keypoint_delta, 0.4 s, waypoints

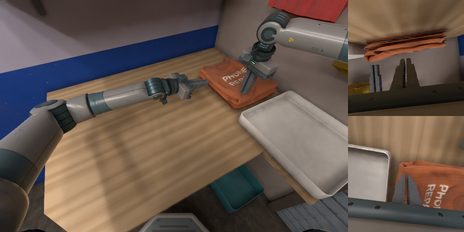R 304 437 507, 6 99 10, -48 -6 87, 6. L 143 448 574, 84 26 47, -49 -1 87, 5. Base. Head 0 50. Camera 1350, 0 77 64, 100 0 0

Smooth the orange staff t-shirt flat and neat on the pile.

R496522494501500496497500504 L500501500498499504502499496 B501500500 E498500
